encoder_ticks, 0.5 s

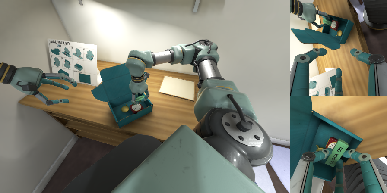R joints 91 58 -93 124 -125 106 43, 411 -265 111, -1 -1 -100, -98 18 1, 27, tips 0 -27 147, 14 12 145, -15 12 144. L joints 75 19 -46 84 -124 117 154, 542 9 255, -10 -64 -77, -69 60 -41, 71, tips 0 43 146, 38 -22 146, -38 -22 147. Torso joints 357. Base. Head -40 48. Camera 96 -42 570, 51 -43 -75, -64 -77 1
3080,2709,987,3457,627,3254,2533,27,0,-27,147,14,12,145,-15,12,144,2901,2269,1525,3003,641,3379,3799,71,0,43,146,38,-22,146,-38,-22,147,357,0,0,2048,1598,2595

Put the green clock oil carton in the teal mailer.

3005,2677,973,3443,576,3191,2566,12,0,-16,143,17,4,144,-17,4,143,2901,2269,1526,3004,641,3379,3800,71,0,43,147,37,-21,146,-38,-22,147,357,0,0,2048,1598,2595
